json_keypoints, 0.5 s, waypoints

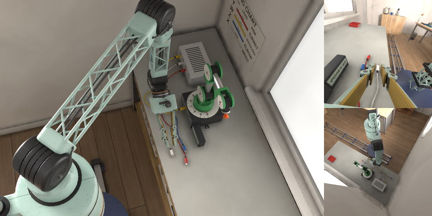R 201 -526 58, -80 1 -60, 1 100 0, 23. Base. Camera -437 -209 1718, 44 -17 -88, -28 -96 5
{"arm": {"points": [297.0, -526.4, 130.1, 200.9, -547.1, 58.0, 201.3, -504.2, 58.0]}, "base": [0.0, 0.0, 0.000]}

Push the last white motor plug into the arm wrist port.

{"arm": {"points": [276.5, -525.5, 101.9, 180.5, -546.4, 29.8, 180.7, -503.5, 29.8]}}
